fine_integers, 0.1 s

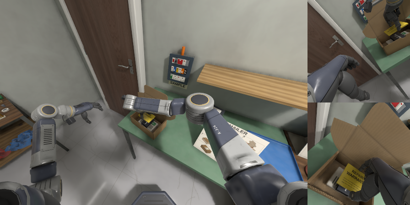R 577 48 122, 0 -1 -100, 77 -64 1, 45, tips 14 5 124, 15 86 125, 6 44 65, -10 42 58, -22 41 52. L 538 372 164, 21 -13 -97, -84 48 -25, 85, tips 15 3 124, 21 -96 126, 4 -96 126, -12 -98 122, -27 -95 107. Base. Head 0 43. Camera 117 1 670, 73 0 -68, 0 -100 0
57678,4778,12236,28393,13247,24,4466,1449,525,12405,1454,8593,12544,623,4389,6506,-963,4160,5806,-2151,4123,5244,53778,37151,16435,-15011,26009,-3261,8469,1493,329,12431,2067,-9641,12566,353,-9639,12561,-1222,-9765,12206,-2719,-9464,10709,0,0,0,-9,7488

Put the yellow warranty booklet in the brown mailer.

57765,4725,11794,28356,13225,80,2972,1481,1260,12416,1495,7906,12548,621,4391,6498,-969,4174,5791,-2099,4075,5287,53797,37204,16410,-15009,26007,-3247,8471,1498,322,12433,2065,-9654,12564,355,-9653,12562,-1222,-9779,12205,-2781,-9727,10582,7,13,2,-13,7485
